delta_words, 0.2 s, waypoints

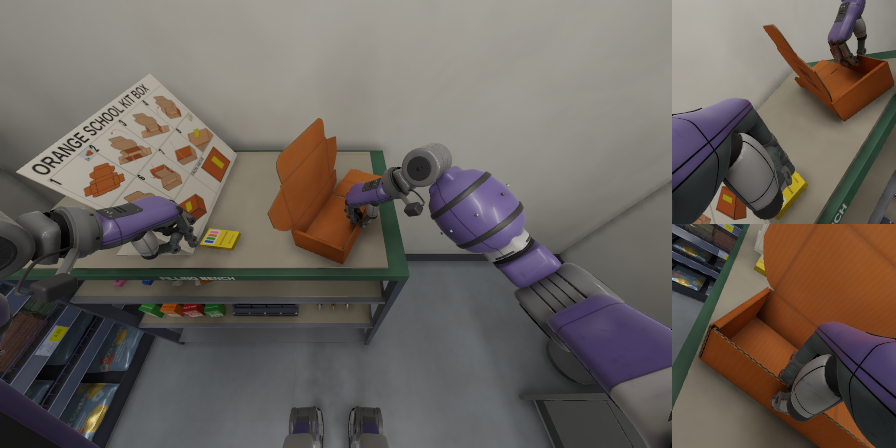R 59 444 351, 0 100 0, -94 0 34, 0, tips 16 39 124, 20 53 125, 4 52 124, -13 50 121. L -272 350 229, 8 98 15, -47 17 -86, 0, tips 22 -44 81, 17 -48 125, 6 -44 75, -10 -40 66. Base. Head 0 52. Camera 1384, 0 79 62, 100 0 0

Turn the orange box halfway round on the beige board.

R left 13 near 10 cw 13t502518493i500489495m501496497r501498498 L right 0t500500500i500500500m500500500r500500500 B500500500 E501499
